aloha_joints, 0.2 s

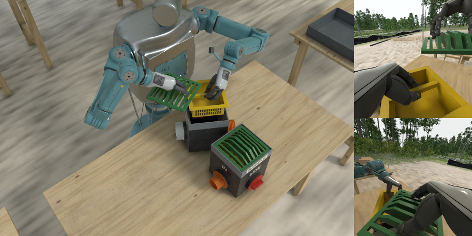R joints 80 52 -17 119 104 -93 51, 409 -181 434, -20 54 -82, 90 43 6, 78, tips 15 1 125, 21 90 126, 3 98 125. L joints 89 32 -62 115 81 -65 60, 448 -30 312, -31 -50 -81, -85 53 0, 7, tips 16 -35 124, 22 -57 125, 5 -57 126. Torso joints 234. Base. Camera 1172 -736 1397, -51 37 -78, 62 78 -3
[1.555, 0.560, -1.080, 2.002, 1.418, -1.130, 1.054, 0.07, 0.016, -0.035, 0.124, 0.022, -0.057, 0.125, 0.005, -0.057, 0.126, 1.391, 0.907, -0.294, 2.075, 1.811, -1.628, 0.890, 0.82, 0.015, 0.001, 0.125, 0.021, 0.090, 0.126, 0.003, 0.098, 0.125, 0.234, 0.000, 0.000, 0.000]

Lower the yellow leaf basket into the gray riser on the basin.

[1.546, 0.565, -1.084, 2.011, 1.406, -1.123, 1.054, 0.00, 0.017, -0.054, 0.117, 0.020, -0.046, 0.121, 0.005, -0.050, 0.122, 1.394, 0.907, -0.294, 2.074, 1.812, -1.629, 0.891, 0.66, 0.016, 0.021, 0.125, 0.020, 0.082, 0.126, 0.004, 0.087, 0.125, 0.234, 0.000, 0.000, 0.000]
